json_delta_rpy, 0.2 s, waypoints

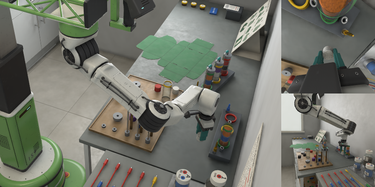R 821 223 893, 0 -1 -100, 60 -80 0, 35. Base. Camera 939 -975 2121, -26 71 -65, 92 38 6

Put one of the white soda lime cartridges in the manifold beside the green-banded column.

{"arm": {"position": {"x": -0.1, "y": -0.2, "z": 0.5}, "grip": 0.32}, "base": {"forward": 0.0, "left": 9.1, "turn_left": 0.0}}
